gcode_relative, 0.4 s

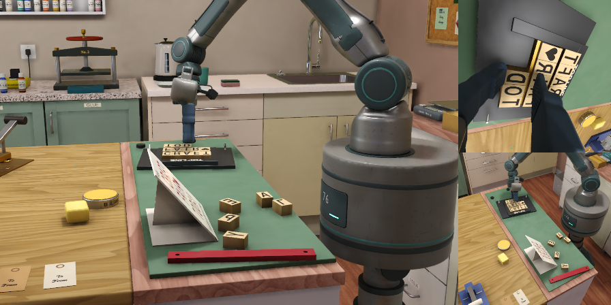R 467 -288 70, 9 33 -94, 22 91 34, 44. Base. Camera 818 1267 429, -28 -93 -24, -96 29 0

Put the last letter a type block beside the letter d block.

G91 G1 X-8.5 Y64.6 Z8.7 A-2.1 B0.7 C2.1 S44.4
